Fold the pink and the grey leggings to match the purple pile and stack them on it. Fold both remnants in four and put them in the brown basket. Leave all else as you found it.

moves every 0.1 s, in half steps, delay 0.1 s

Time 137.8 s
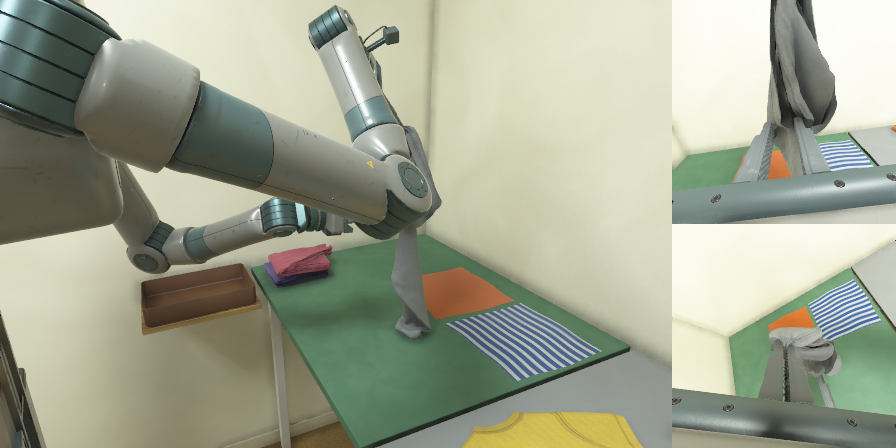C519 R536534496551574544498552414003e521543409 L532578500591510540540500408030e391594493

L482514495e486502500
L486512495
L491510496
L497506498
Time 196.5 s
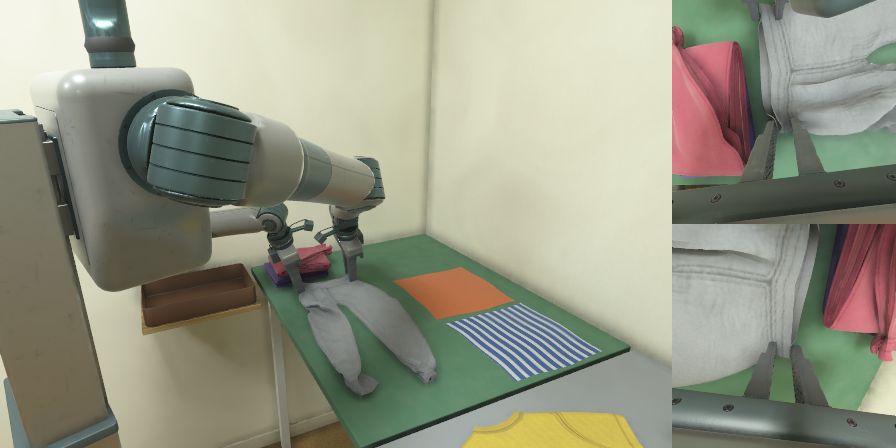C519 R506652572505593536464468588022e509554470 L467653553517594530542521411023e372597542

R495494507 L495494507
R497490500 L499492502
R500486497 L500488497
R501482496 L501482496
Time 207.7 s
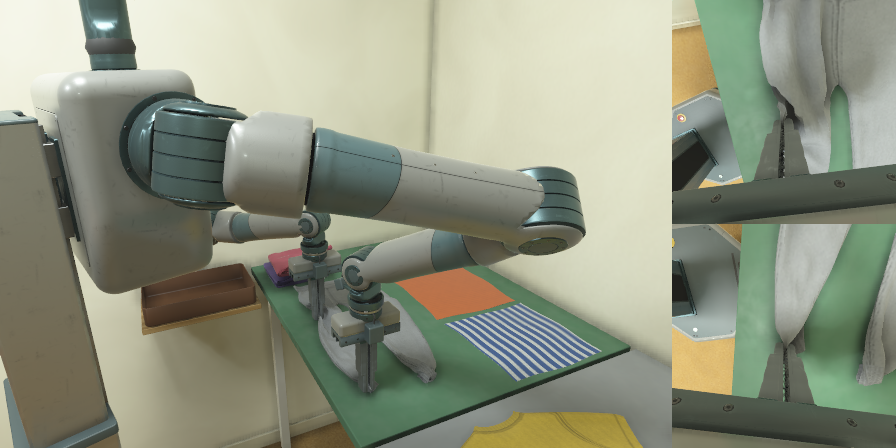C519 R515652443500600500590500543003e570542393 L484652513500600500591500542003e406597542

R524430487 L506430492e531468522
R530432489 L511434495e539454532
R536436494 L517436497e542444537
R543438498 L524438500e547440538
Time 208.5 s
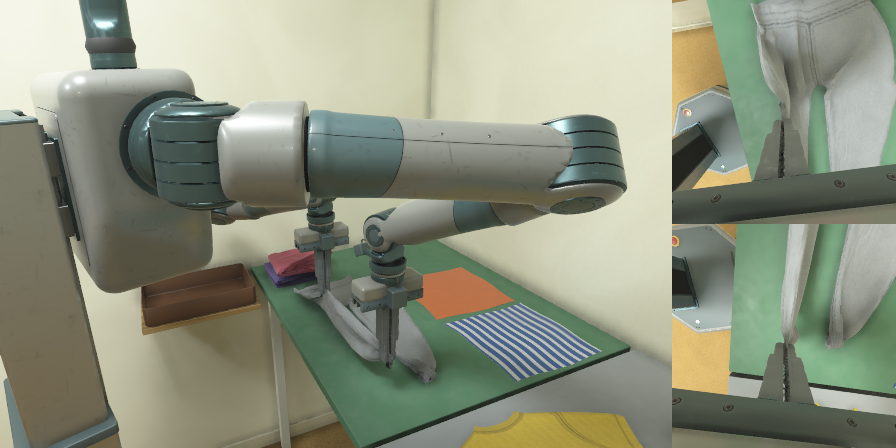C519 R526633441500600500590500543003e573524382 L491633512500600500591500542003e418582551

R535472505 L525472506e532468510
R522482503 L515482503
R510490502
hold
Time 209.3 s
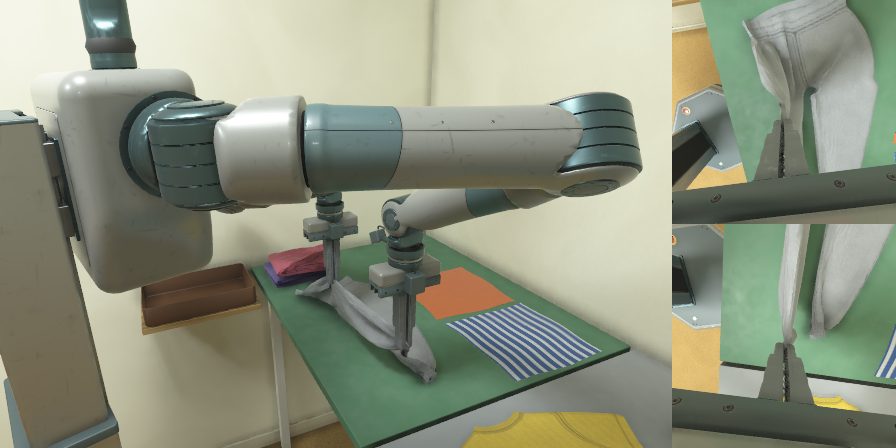C519 R532628442500600500590500543003e573521380 L495629513500600500591500542003e421578552

R500510500502500494500 L492504497502498497500
R502522501504500491500 L482510495505498493500
R500540503506500485500 L470520491506498487500
R500550503508502481500 L462526488509500484500
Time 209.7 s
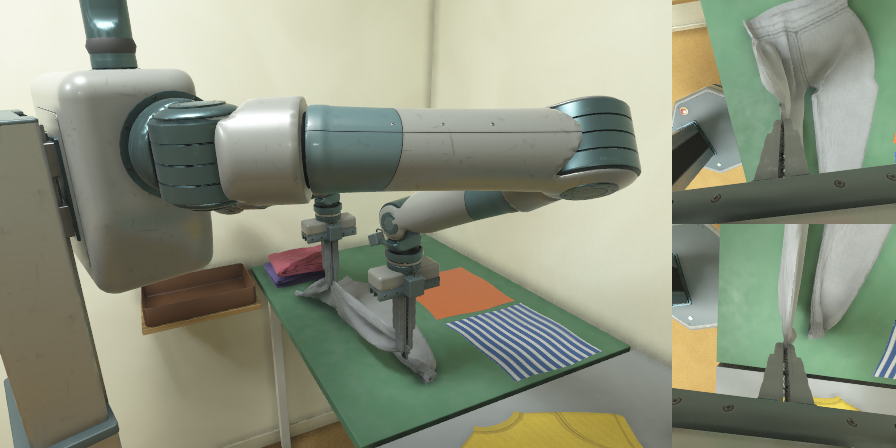C519 R533631443503600501590496543003e573523381 L493630513503600502590497543003e419580552

R500554503509502480500e497550522 L456534486509500480500
R496552502509500480500 L455536483509500480500
R490544500509500480500e494564513 L455542483509500480500
R483540496509500480500e489578505 L455542483508500481500
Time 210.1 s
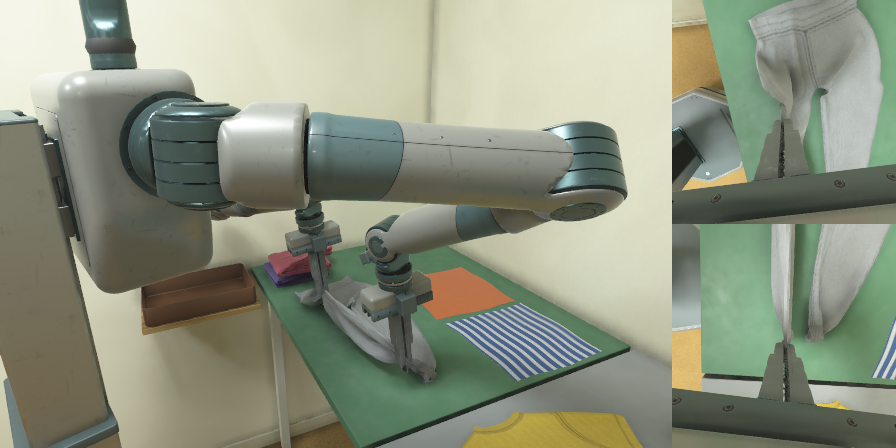C519 R533640443514599506589485542003e573531384 L487636510513599507589485542003e409584552

R477536491509500480500e487582501 L457544485508500481500
R472536488509500480500e486576510 L458546483508500481500
R468536487509500480500 L462548485508500481500
R465538488508500481500 L464550485510500482500
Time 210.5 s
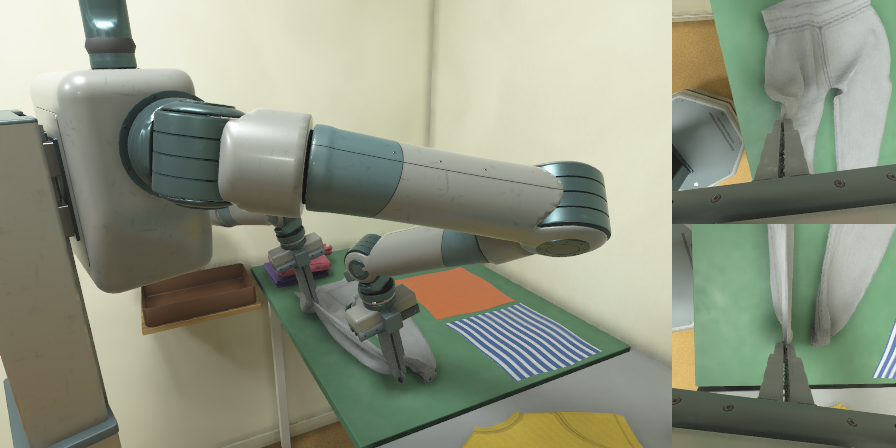C519 R529646442524596511587474541003e570544385 L481643508523597511587474542003e398589551

R463536486509500484500 L469548488509500484500
R463534486508500486500 L474546489508500486500
R466528486506500487500 L479538492506500487500e445530474
R471522489505500489500e479556505 L483530493505500489500e452528474
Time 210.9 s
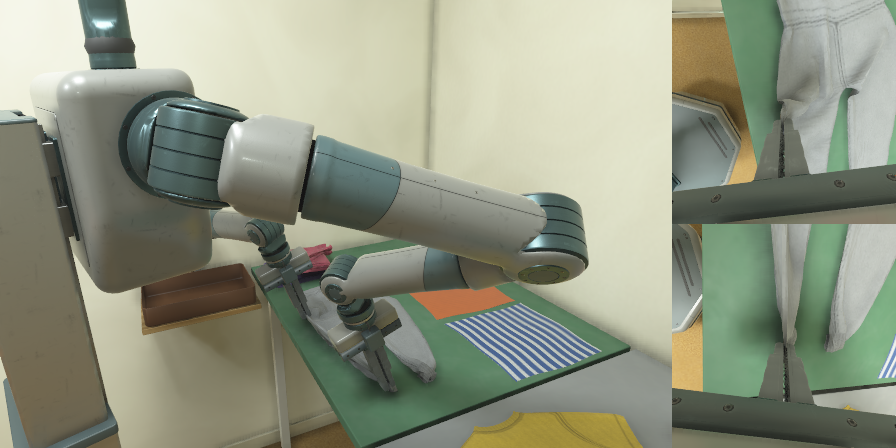C519 R523651440532594514585465540003e567554388 L476651506530594515585466540003e389593547

Le466522479
hold
R497502498 L498502499
hold
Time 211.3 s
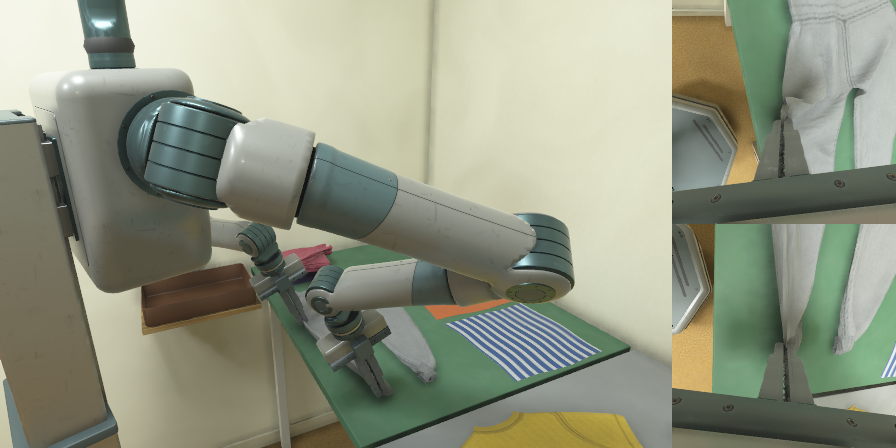C519 R521653439534593516584462539003e565559388 L475653506533593516584463540003e384596545

hold
hold
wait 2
R501500496496500509500 L499500494496500509500
R500502493492500519510 L500500490491502516510
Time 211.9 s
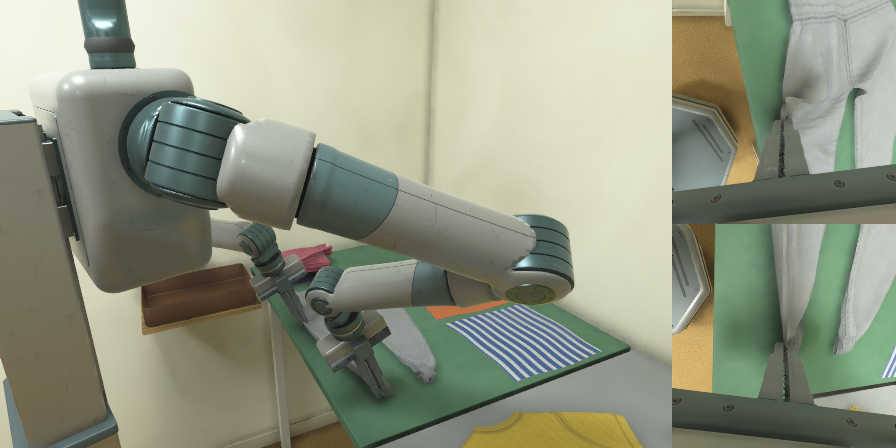C519 R521653439534593515584463540003e566559388 L475653505533593516584464540003e385596544

R499502492489500526506 L499502487488502524507
R491502491487500530524 L495502487486502527518
R484500491487500530500 L486500485487500530500
R476500488487500530531 L477500484487500530517
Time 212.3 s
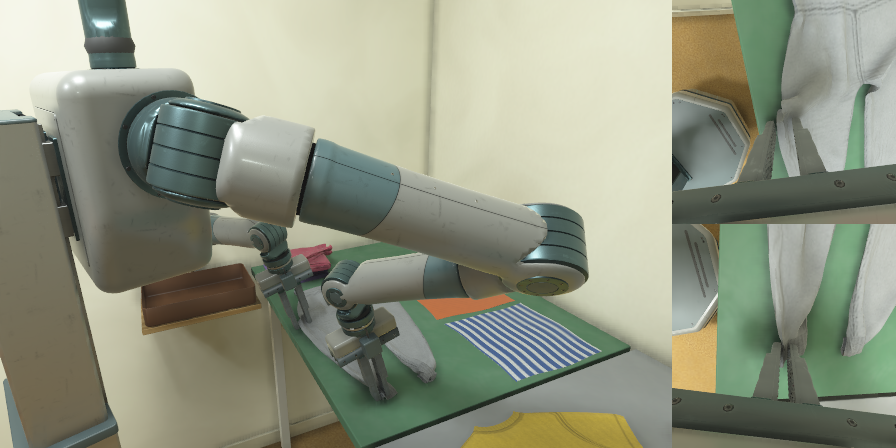C519 R521654438520598509588478542031e568553385 L475654504520598509588478541031e391596545

R470498487488500528500 L470500484488500528500
R467498484491502523503 L467500484489500522503
R464498485493502517500 L467498484491500516500e509496504
R464500485495500511500 L465500483495500511500e499496504
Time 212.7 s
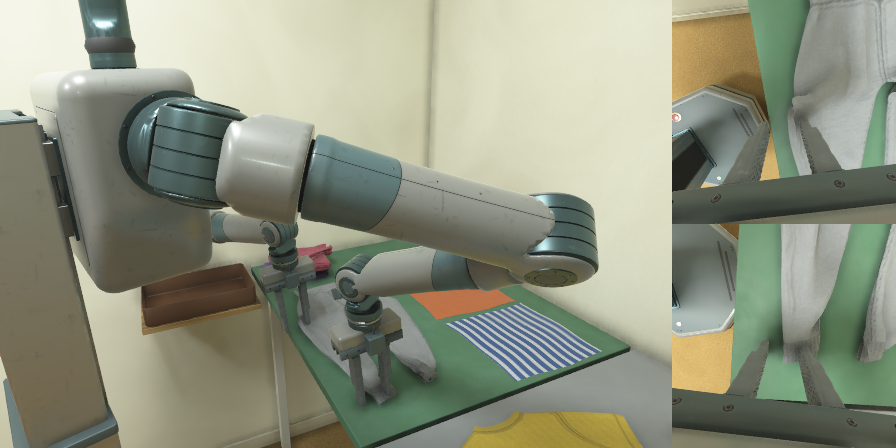C519 R516654435507600503590493542045e569550383 L470654501507600503590492542045e395595545

R463500484496500509500 L464500485496500509500
R463500484497500508505 L463500484497500508505
R461502482497500508500 L462500481497500508500
R464502482e497508508 L464500482497500508500
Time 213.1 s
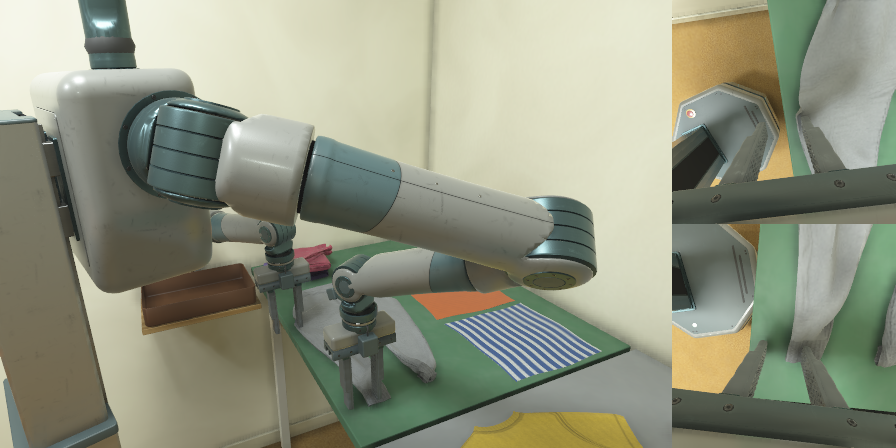C519 R511654433502600501591498542050e568552383 L465654499502600501591497542050e393595545

R473500486498500503500e499504509 L472500488
hold
R492498497499500502500
hold
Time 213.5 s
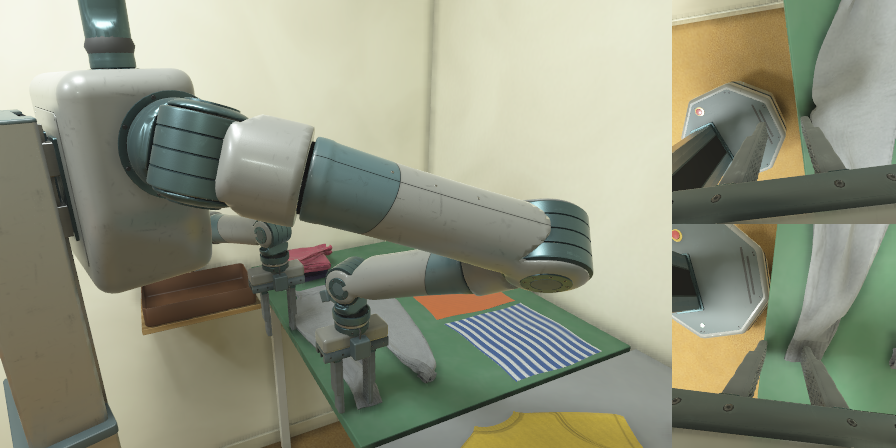C519 R507655431500600500591500542050e568553384 L462654497500600500591500542050e392596545

hold
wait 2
R500476503 L500478500
R503454507500500500497 L502454504
R510434514500500500497 L508434510
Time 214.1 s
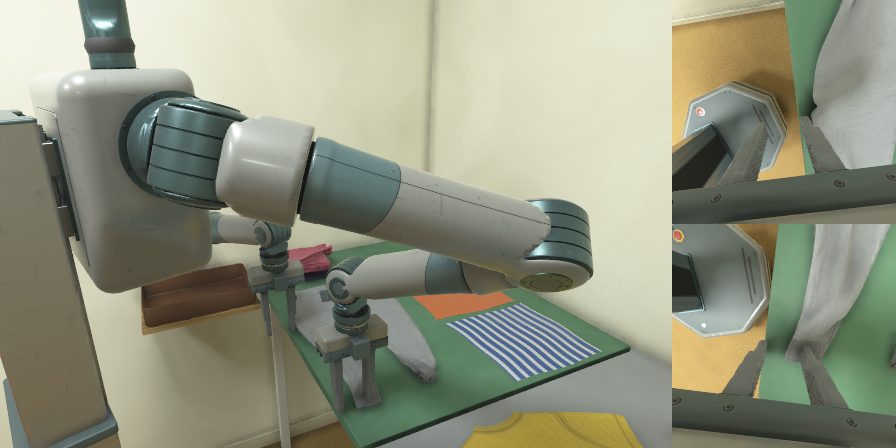C519 R507653432500600500591500542050e569551384 L462653497500600500591500542050e393595545

R514428522500500500495 L515428520498500499497
R524434532 L529434535
R532446542500500500494 L545446554500500500500e535462530
R542458549 L565458570e543458530
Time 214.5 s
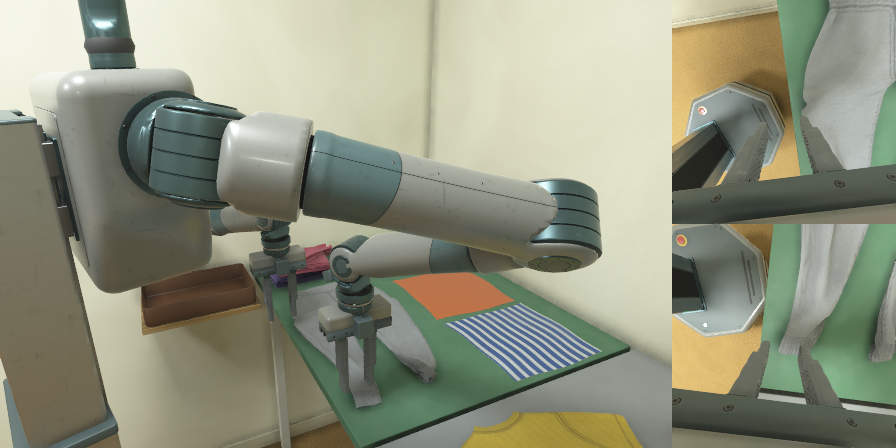C519 R510643435500600500591500542035e571543385 L465643501501600500591500542047e396591549

R549466556500500500494 L581468583500500500495e548456529
R557474562 L594474593
R558480563500500500495e504460525 L600478597
R558484563 L600484597
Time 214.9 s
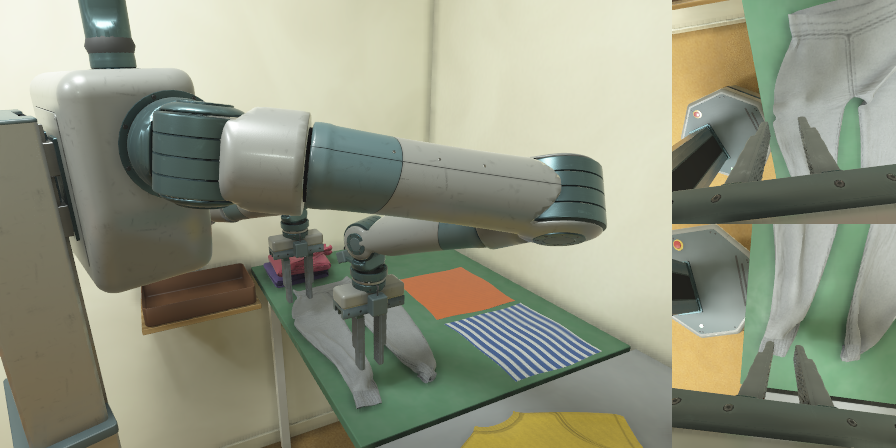C519 R518638444500600500591500542024e572536388 L477638514500600499591500542042e404584553

R557488562500500500496 L600488594501500498497
R555492558 L596492589
R553496557501500498496 L594496585
R554500555 L592500582e567468498
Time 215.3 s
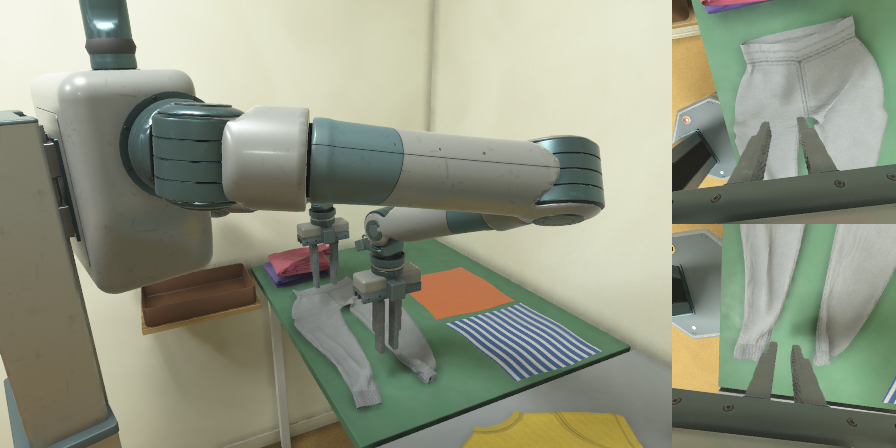C519 R527636454500600499591501542016e572533392 L493636529500600499591501542039e414580554

R553504554501500498496 L592502582501500498497
R554506552 L592504582
R552508551500500500497 L591508579
R550510547 L588510574
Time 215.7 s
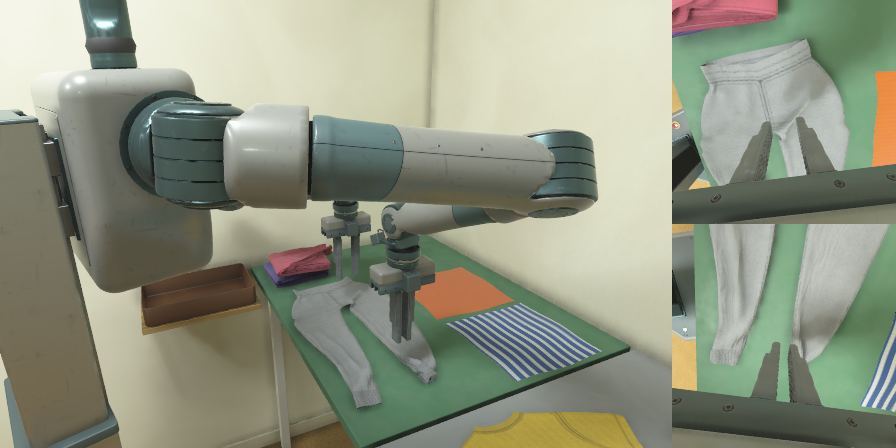C519 R536637463500600500591500542009e571532396 L507637542500600499591501542036e425575553

R545512544e495502528 L581512566
R538512536 L567512554
R529510528 L552510541
R517506517 L532506525
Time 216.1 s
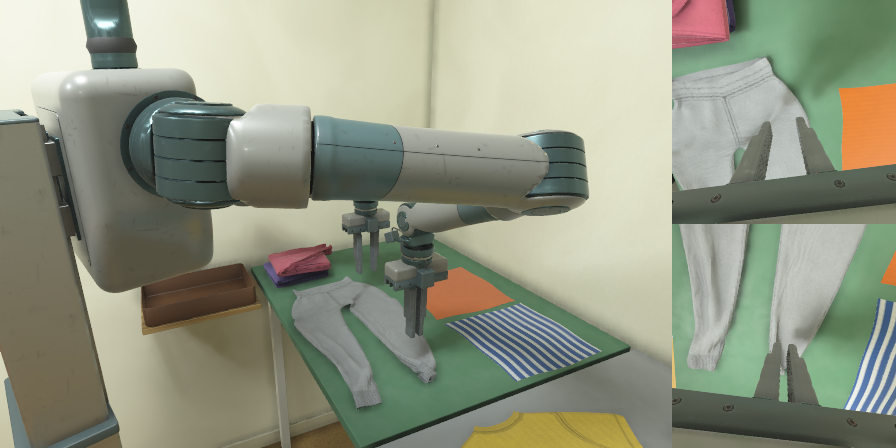C519 R543639469499600499591501542009e570533400 L520639552500600499591501542036e436572550

hold
hold
hold
hold
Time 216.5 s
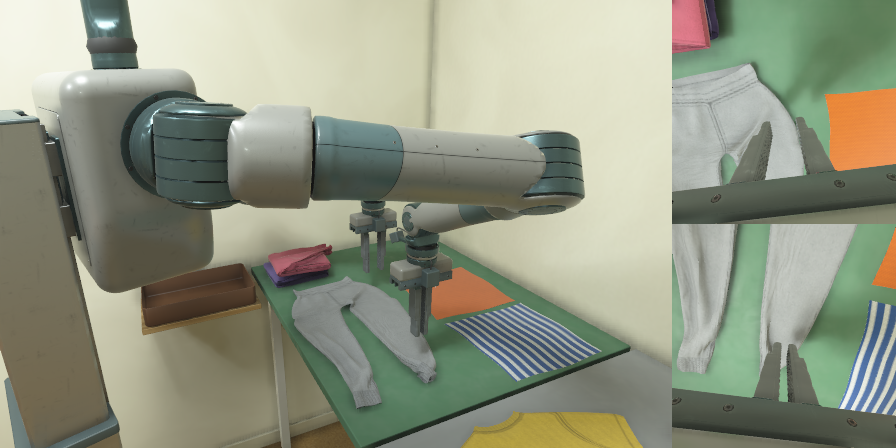C519 R544640471500600500591500542009e570533400 L523640555500600499591500542036e437571549

R498512499501500498500 L497502500
R500524497 L497506500
R498534496 L496510499
R501538496 L496510499503500500500
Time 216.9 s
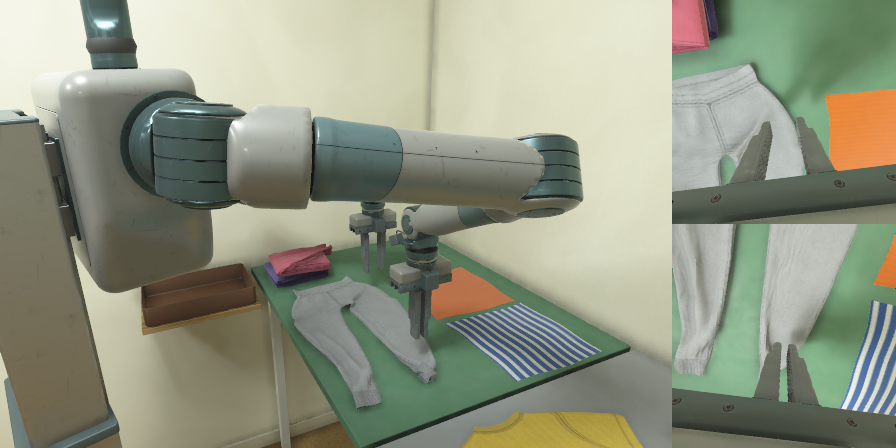C519 R545643471500600500591500542009e570535400 L523641555500600499591500542036e437571549

R499540494 L496510499
R499540494503498500500 L496510499
R502542494 L496510499
R503542492501500498508 L496510499
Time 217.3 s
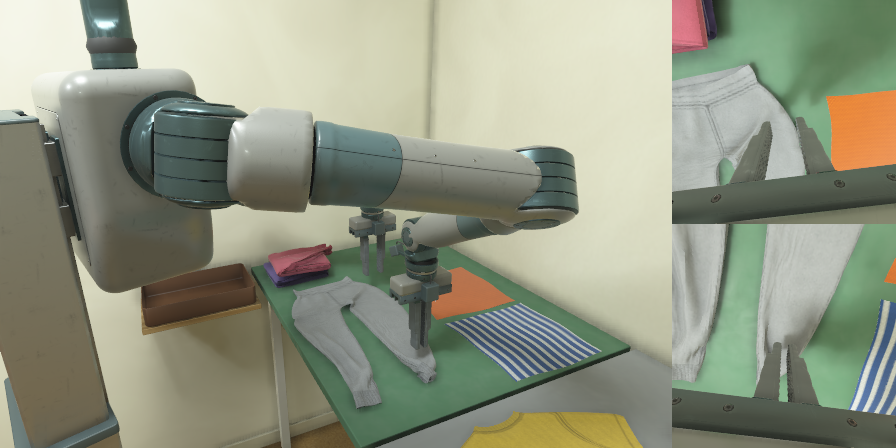C519 R545649470500600501590499543009e569539400 L522643555500600501591499542036e437572549

R504534488500500500500 L496510499
R501522484500500500520 L496510499
R502512472 L494508501
R502506462500500500516e504500476 L494508501
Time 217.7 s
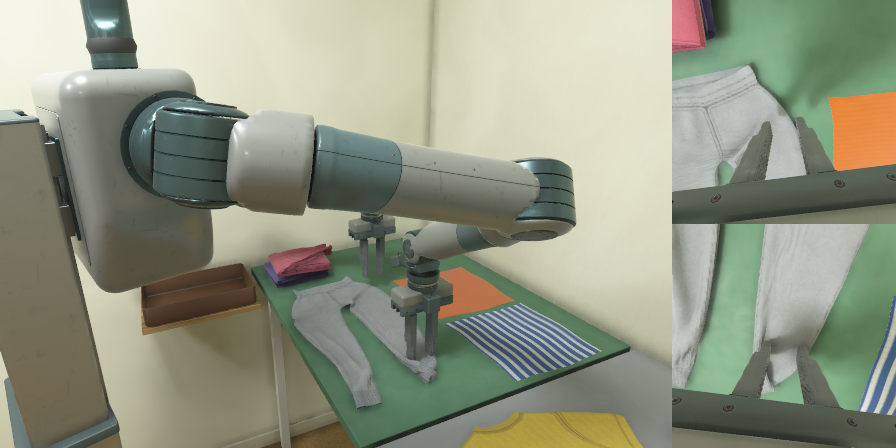C519 R545654468500600500590500543037e569542399 L522645555500600501591499542036e437573548

R503502458e506496470 L496506499
R501500457500500500516e506494470 L497506500
R501498457 L498504499
R500498458500500500513
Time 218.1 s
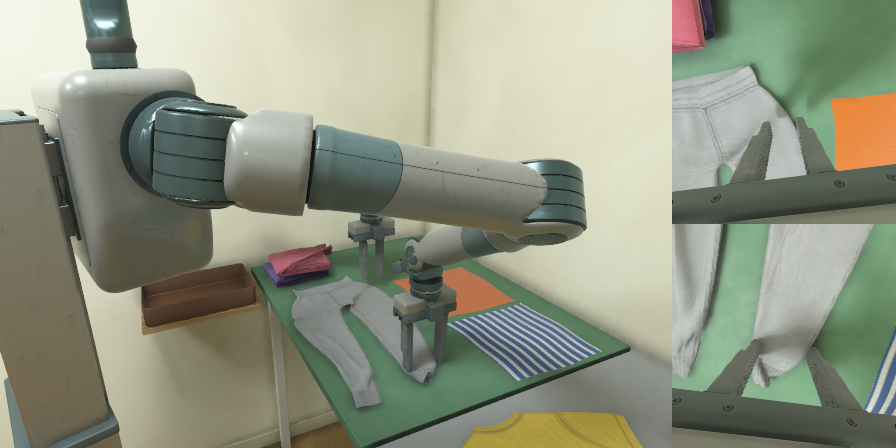C519 R546655462500600501590499543069e570541394 L522646555500600501591499542036e436574548

R499498456 L498502499
R501498454500500500507
R500498458
R501496467
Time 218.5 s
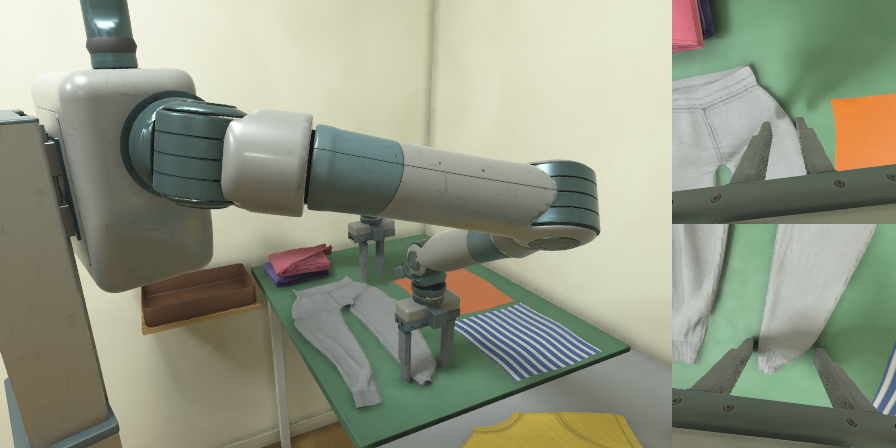C519 R547655455500600501590499543089e571541387 L522646555500600501591499542036e436574548

R499490480
R501482488
R499470494
R500460497
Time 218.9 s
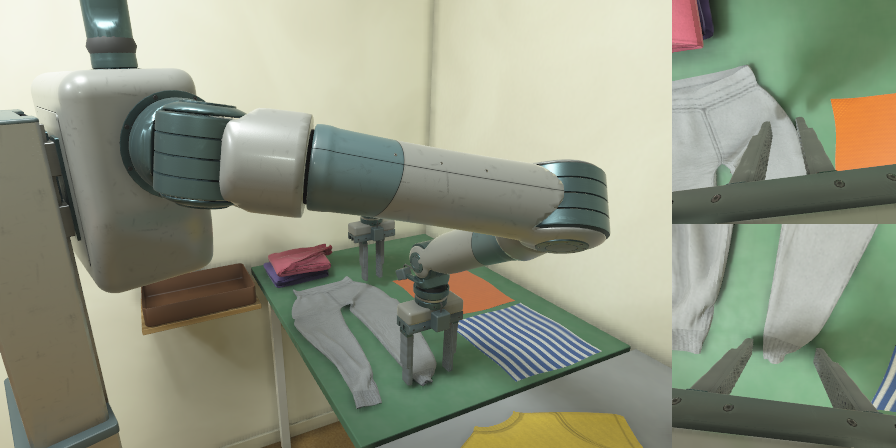C519 R547653452500600501590499543089e571539384 L522646555500600501591499542036e436574548

R500448497
R501444498e506462495
R501456498
hold
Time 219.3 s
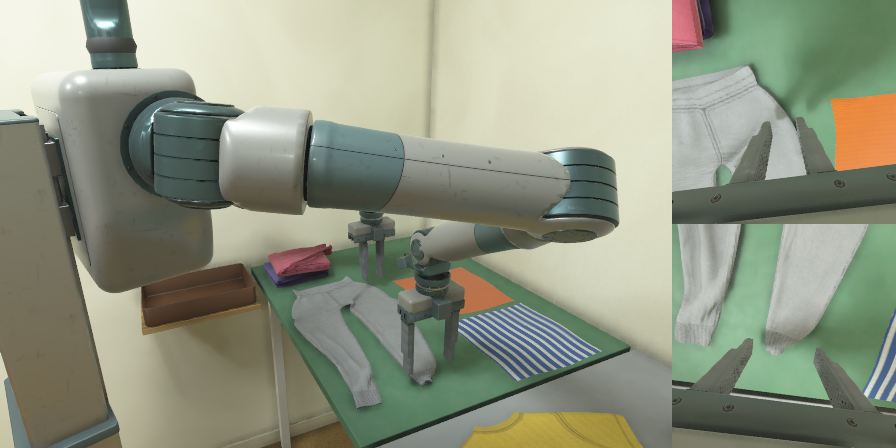C519 R547645452500600501590499543089e572534383 L522646555500600501591499542036e436574548

hold
hold
hold
R498498503500500500489
R501498516 L497500498
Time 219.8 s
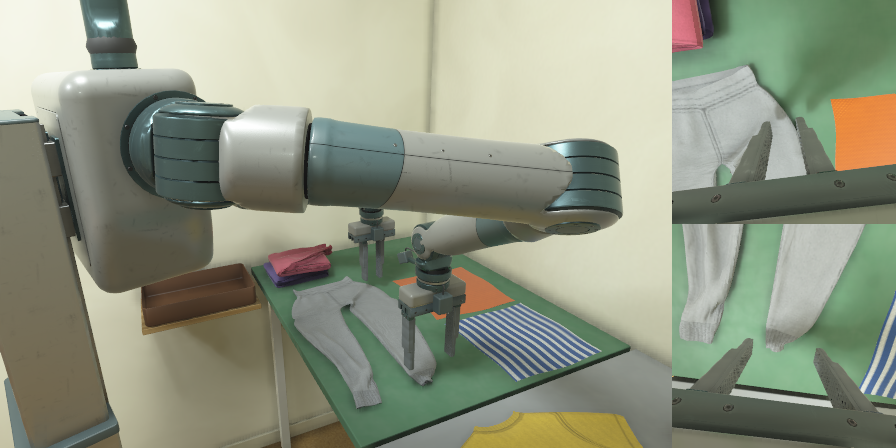C519 R547644452500600501590500543089e572533383 L522646555500600501591499542036e436574548

R504498532500500500486 L497504498
R507500542 L497508498
R508502545500500500488 L497510498
R506504543 L497512498
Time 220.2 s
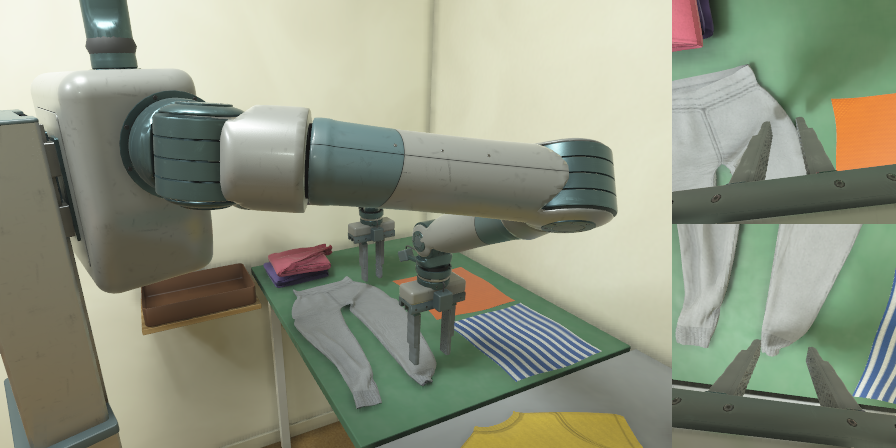C519 R548644457500600500590500543055e572534387 L522647555500600501591499542036e436574548

R506506541500500500489 L498514496499500502500
R505506535 L498514496
R502508528498500499490 L498514496
R502510521 L497516498
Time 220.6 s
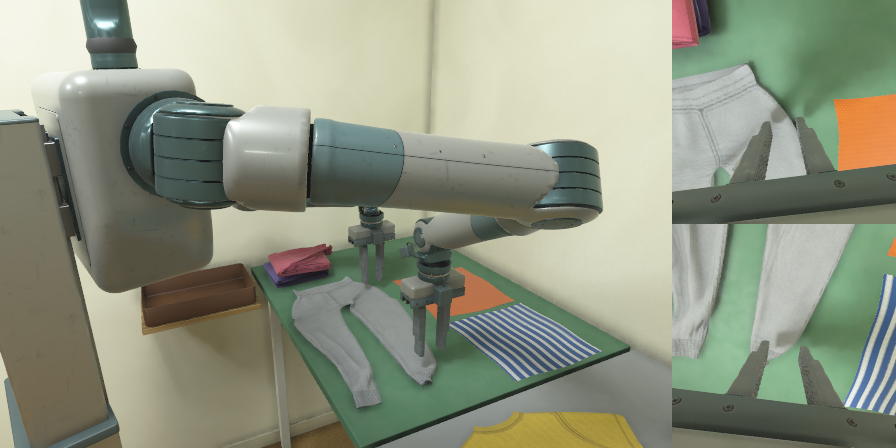C519 R549645463500600500590500543033e571535393 L522650555500600500591500542036e437575547

R500514517 L497518498
R498520513 L497520500
R498528510 L498524499
R497538508 L498528499
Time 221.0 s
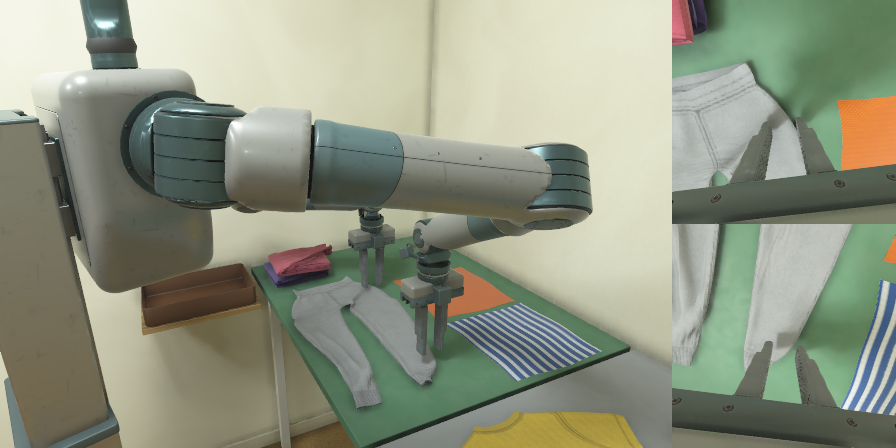C519 R550648466500600499590500543034e570537396 L522653555500600500591500542036e437577546

R497544505 L498532499
R497536500 L498528499
R500524500 L498520499500498500497
R500514500 L497516498500498500496
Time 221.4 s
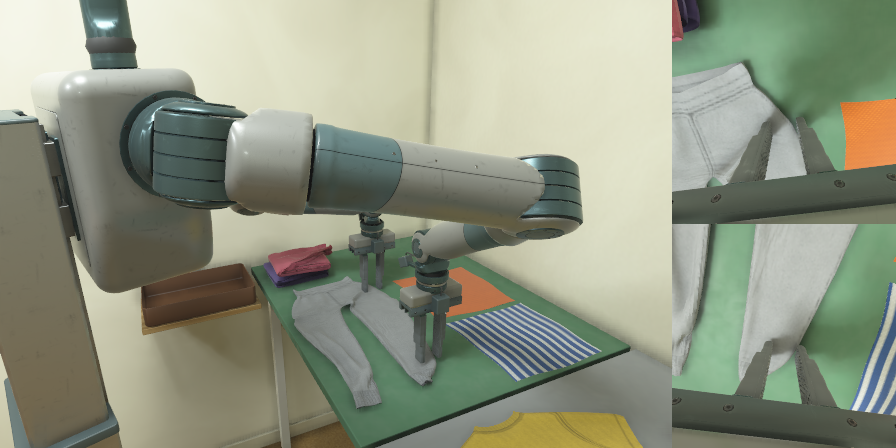C519 R549654467500600500590500543034e569542398 L522656555499600500591501542036e438577544

R500510503 L497512498500498497508
R500508503 L497508498500500497500
R499508502 L497506498
hold
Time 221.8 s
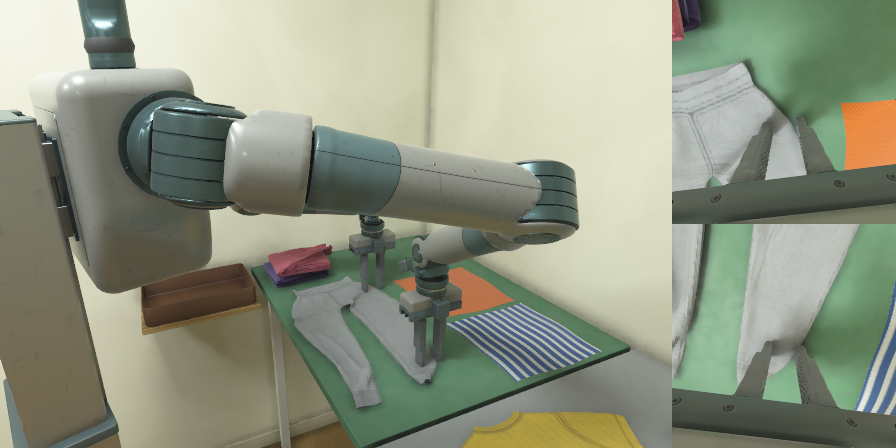C519 R550656467500600500590500543034e569543398 L522656555499600500590501543034e438577544

R498506499 L498504499
R498504499
R498502499
hold
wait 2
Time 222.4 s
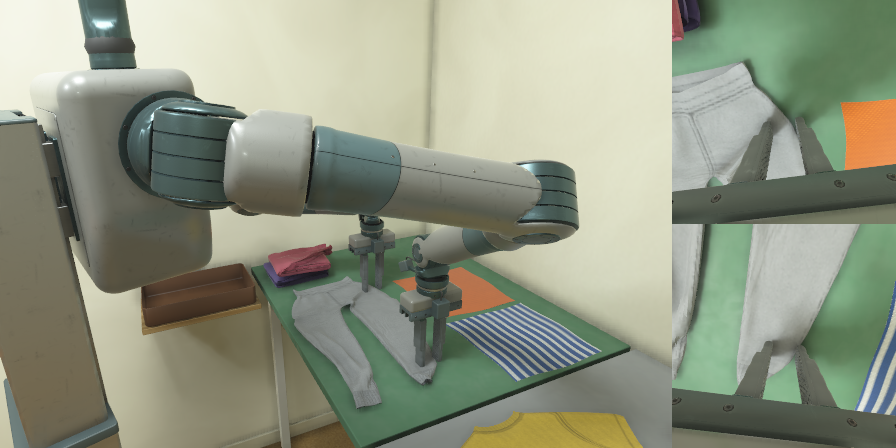C519 R550656467500600499590500543034e569543398 L522656555499600499591501543034e438577544

R498502499501500498496 L497504498501500498496
R496504499
R494504498501500498490 L492504497501500498495
R492502497 L492506497
R492504494500500500497 L491506496500500500496
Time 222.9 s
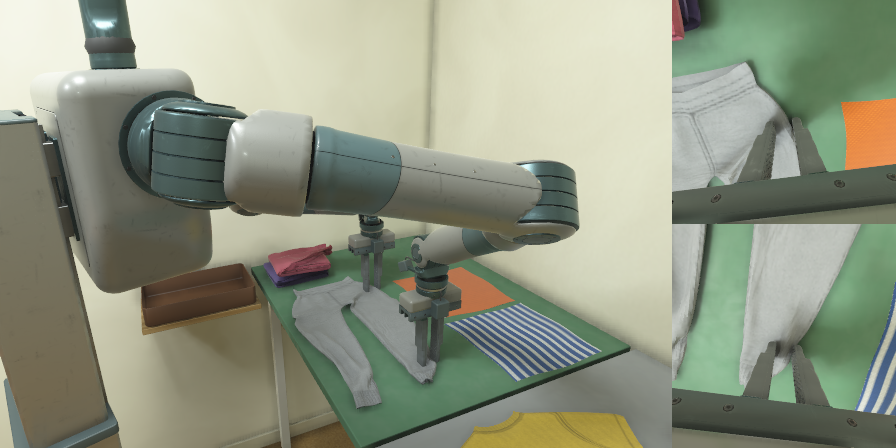C519 R549656467500600500590500543024e569543398 L521656554500600500591500542025e437578545

R492504494 L491504496
R492504494500500500496 L489504495500500500496
R490504493 L489506495
R489504495500500500496 L489506495500500500496
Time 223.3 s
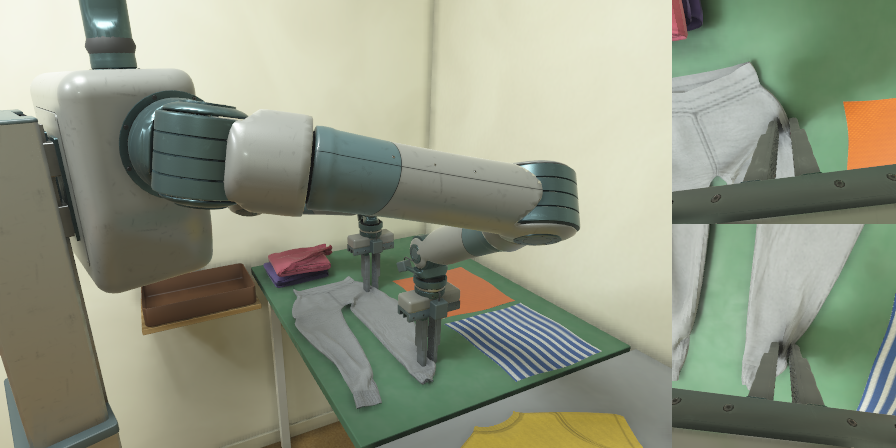C519 R549656466500600500590500543016e569543397 L521656554500600500591500542017e436578545

R489504495 L488506496
R491504496500500500494 L490504498500500500494
R490504493500500500494 L488504496500500500494
R492504494 L490506498500498500495
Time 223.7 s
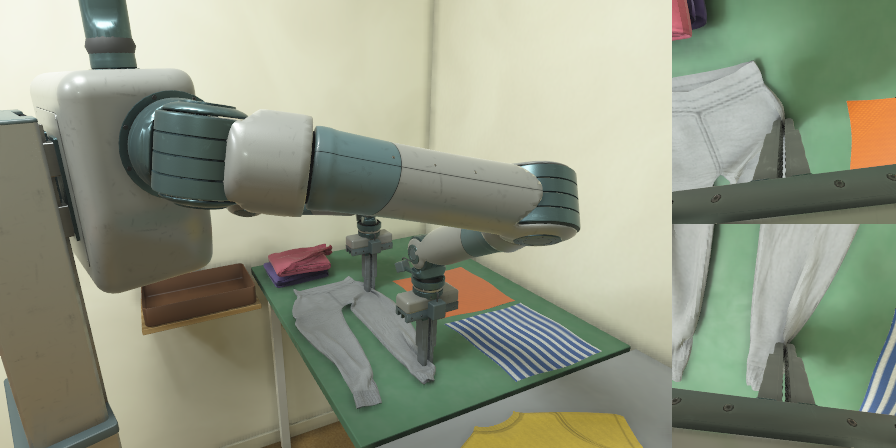C519 R547656466500600500590500543004e569543397 L520656553500600500591500542005e435579545

hold
hold
R495506497 L494504498
hold
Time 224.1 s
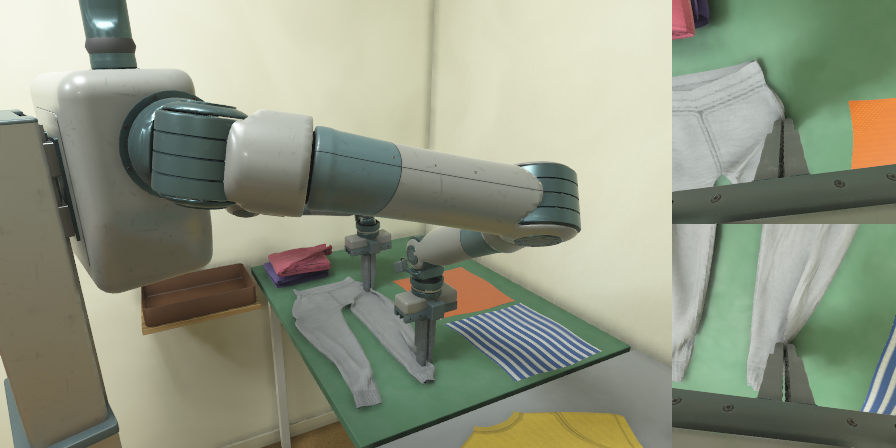C519 R547656466500600500590499543004e569543397 L519656553500600500590500543003e434579546

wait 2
R496504495 L496502499
R496498495 L493492500
R496488495 L491476499
R495474494 L486454495
R490460493 L483434493500502500500
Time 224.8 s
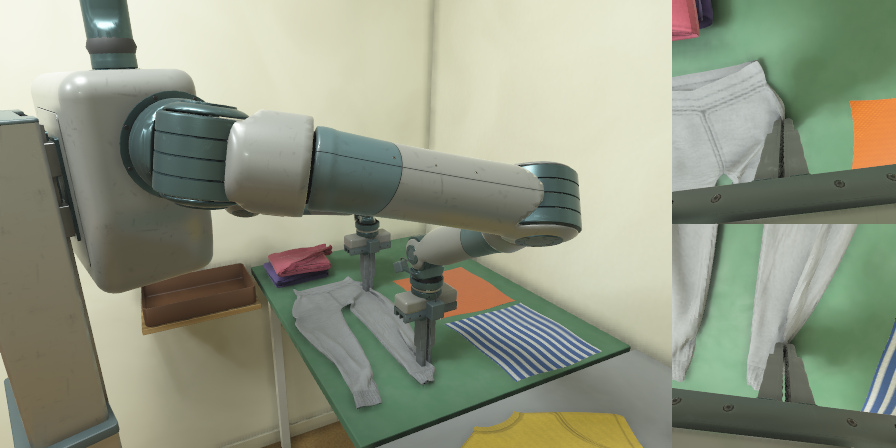C519 R547655465500600500590500543004e569542396 L518653553500600500590500543003e433579547

R487450491500502497500 L476424488503502500500
R482448487502502494500 L470424487507502497500
R476446486504500491500 L462428481511500495500
R470446484506500487500 L453432477513500492500
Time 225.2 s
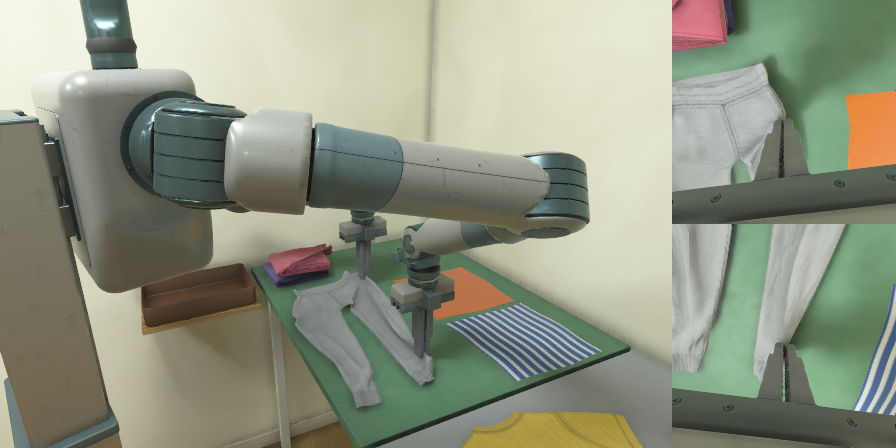C519 R544647464503600501591497542004e571538394 L515642551501600503591497542003e428577551

R463450479507500483500 L446438472514500490500e443494529
R456458476508500481500 L440444470514500490500
R450466474508500479500e500496507 L435454467517500490500
R445474471509500477500e499504512 L432464465521500488500
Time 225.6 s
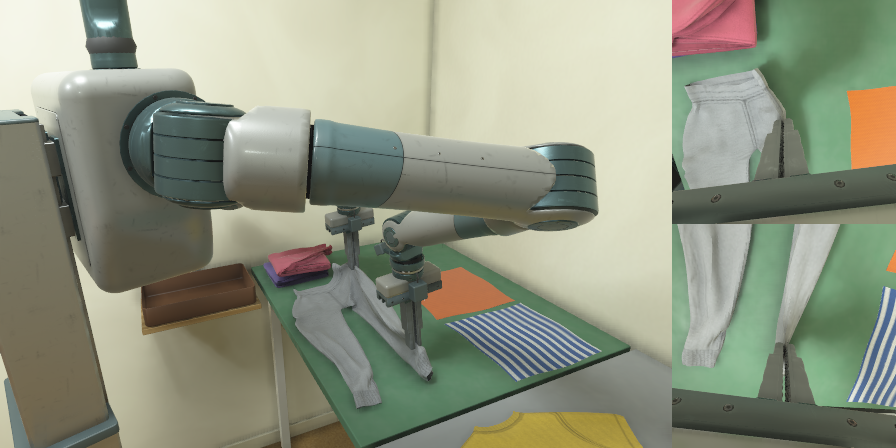C519 R538640460512599505590487542004e571536392 L506633547507599511590489542003e418576555

R440478470510500475500e495516521 L428474464522500486500
R437484468512500476500e492526526 L426480463522500486500
R437490468513500475500 L424488462522500486500
R440498468511500474500 L424496462522500486500
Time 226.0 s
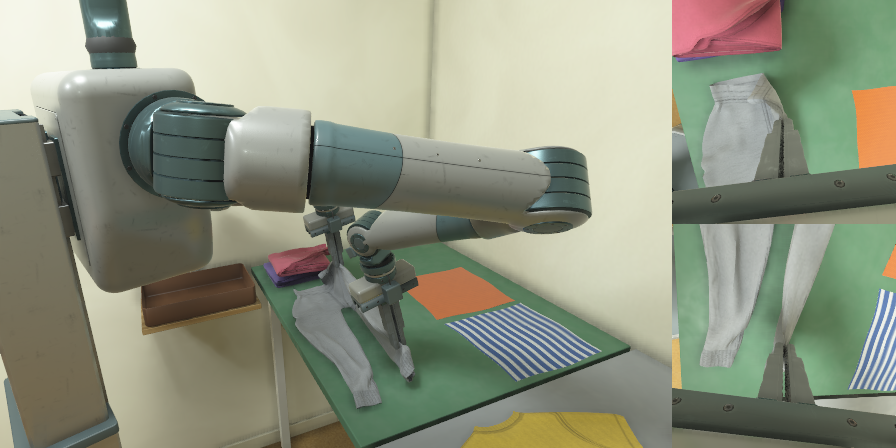C519 R529637456525596511587472541004e570539396 L495629541515596523589477539003e407578557

R443504470511500474500 L426508463521500488500
R446510472511500474500 L426516463521500488500
R448514473512500476500 L429526462517500490500e445526488
R450520474512500476500 L432532465516500491500e448524488
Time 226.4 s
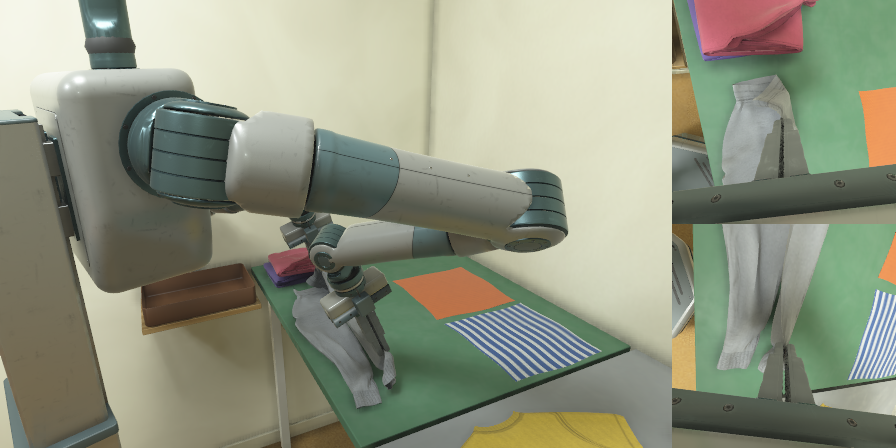C519 R521639451538591517582458539004e566550403 L484631535521592534587467536003e398583555

R453524477509500480500 L437540468513500492500
R454530478508500481500 L440550470509500494500
R461536480507500483500 L448558473508500496500
R463540479508500486500 L456564476505500496500
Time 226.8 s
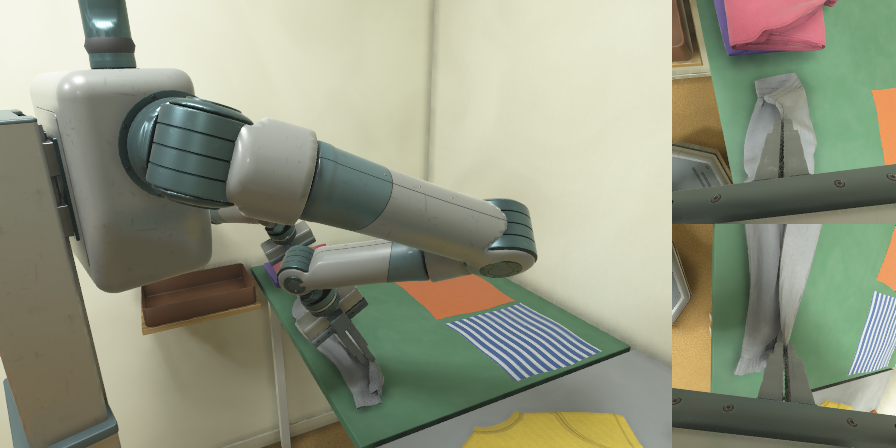C519 R514643448547585522577448537004e559562409 L474639531524589539586462534003e389587553

R471540482506500487500e463560521 L465564480e462524481
R474540484504500491500 L472562485e470518484
R481534489 L481552489501500498500e479514488
R487528491502500497500 L487542491e485512490
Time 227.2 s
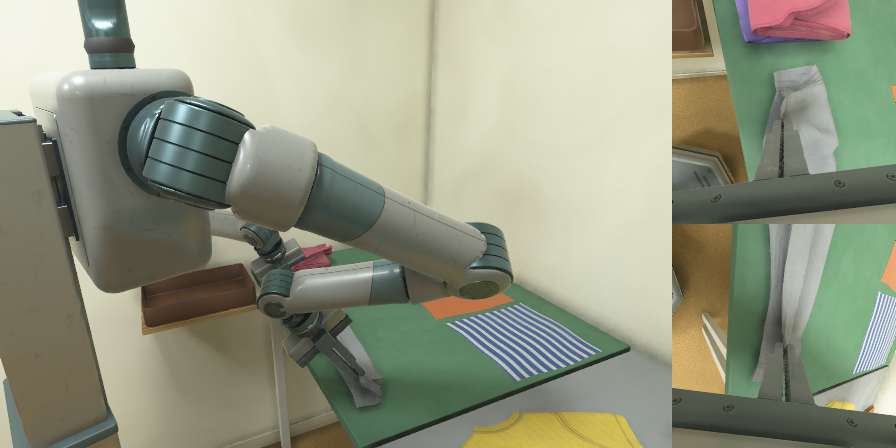C519 R510650446552582524574442535004e554571412 L470649528525588541585460533003e384590550

R492518494 L492528494
R495508497501500498500
hold
R500500497
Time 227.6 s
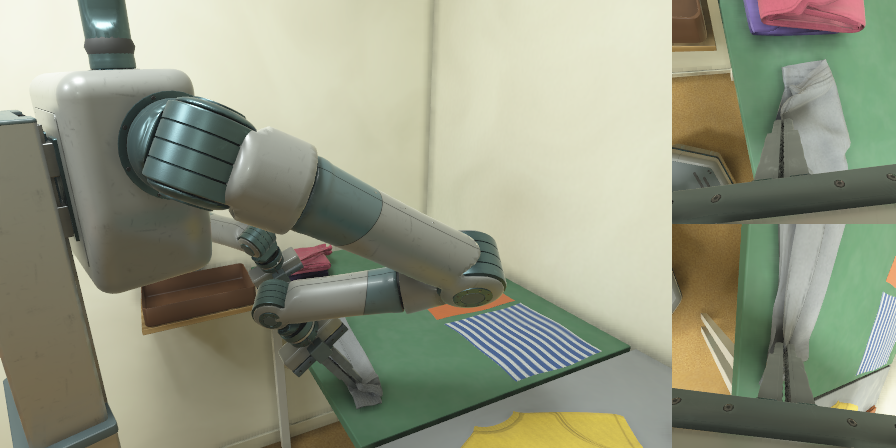C519 R509652445553581524574442535004e552574413 L469652528525588541585460533003e382591549

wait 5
R500500497
hold
hold
R500498497
hold
hold
hold
hold
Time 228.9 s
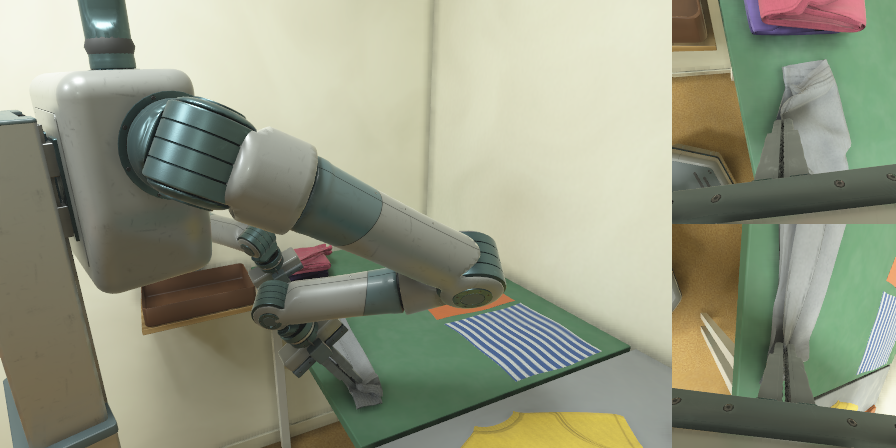C519 R509652445553581524573442535004e552574412 L469652528525588541585460533003e382591549

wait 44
R501500498495500511500 L501498498493500503500
R503500500491500520500 L502498497484500506500
R506500499487500530500 L502498497477500508500
R504498498486500534505 L502498494473500510510
R501498498485500536500e547432457 L500498493473500510506
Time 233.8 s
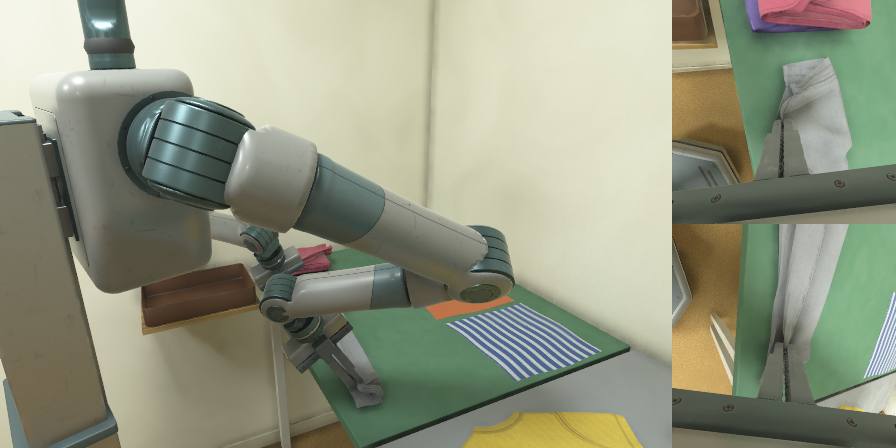C519 R509652445545587520579451537007e558567408 L469653528522592533587466536003e382589551

R498498496486500537516 L499496492472502512516
R493498493484500537500 L494498488471500514500
R485500490484500537516 L488498486471500517516
R480500486485500536500e525452468 L484498481473500518500e510480517
